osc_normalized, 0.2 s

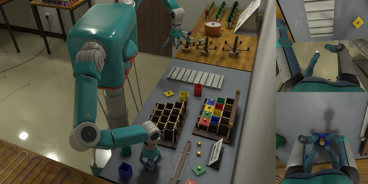R 287 -394 31, -2 -2 -100, 35 -94 1, 30, tips 0 -22 123, 22 0 123, 0 22 123, -22 0 123. L 325 385 229, -1 0 -100, 48 -88 0, 23, tips 0 18 123, 96 0 108, 0 -18 123, -92 0 112. Base. Camera 434 -1110 1045, -19 76 -62, 98 21 -5

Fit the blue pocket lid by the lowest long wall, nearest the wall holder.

[0.001, 0.001, -0.013, 0.000, 0.000, 0.000, 0.53, 0.000, 0.000, 0.000, 0.000, 0.000, 0.000, 0.000, 0.000, 0.000, 0.000, 0.000, 0.000, 0.000, 0.000, 0.000, 0.000, 0.000, 0.000, 0.64, 0.000, 0.000, 0.000, 0.000, 0.000, 0.000, 0.000, 0.000, 0.000, 0.000, 0.000, 0.000, 0.000, 0.000, 0.000]
